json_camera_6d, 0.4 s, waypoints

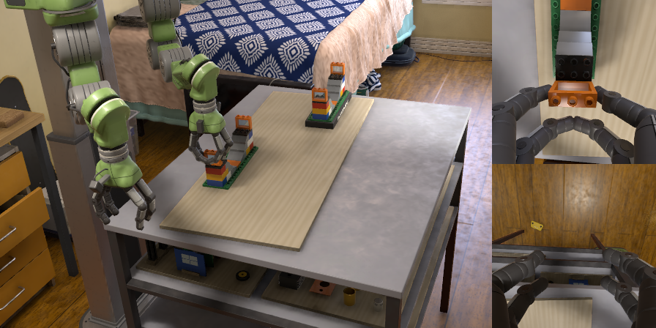R -260 115 1378, 7 87 48, -93 -11 34, 66, tips 18 -41 147, 18 41 147, -18 40 147, -18 -40 147. L -96 -14 1731, 7 87 49, 94 11 -33, 40, tips 18 27 146, 18 -30 146, -18 -5 139, -18 5 139. Base. Camera 923, -7 -87 -48
{"right": {"position": [-0.260, 0.115, 1.378], "rotation": [-0.351, 0.476, -0.806, -0.933, -0.111, 0.341], "gripper": 0.066, "thumb": [0.018, -0.041, 0.147], "index": [0.018, 0.041, 0.147], "middle": [-0.018, 0.040, 0.147], "ring": [-0.018, -0.040, 0.147]}, "left": {"position": [-0.096, -0.014, 1.731], "rotation": [0.340, -0.485, 0.806, 0.938, 0.108, -0.330], "gripper": 0.040, "thumb": [0.018, 0.027, 0.146], "index": [0.018, -0.030, 0.146], "middle": [-0.018, -0.005, 0.139], "ring": [-0.018, 0.005, 0.139]}, "base": [0.000, 0.000, 0.000]}

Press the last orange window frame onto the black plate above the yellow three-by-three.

{"right": {"position": [-0.260, 0.115, 1.378], "rotation": [-0.351, 0.474, -0.807, -0.933, -0.111, 0.341], "gripper": 0.066, "thumb": [0.018, -0.041, 0.147], "index": [0.018, 0.040, 0.146], "middle": [-0.018, 0.041, 0.147], "ring": [-0.018, -0.041, 0.147]}, "left": {"position": [-0.095, -0.011, 1.732], "rotation": [0.339, -0.485, 0.806, 0.938, 0.108, -0.330], "gripper": 0.026, "thumb": [0.018, -0.012, 0.127], "index": [0.018, 0.023, 0.115], "middle": [-0.018, 0.019, 0.124], "ring": [-0.018, -0.019, 0.123]}, "base": [0.000, 0.000, 0.000]}
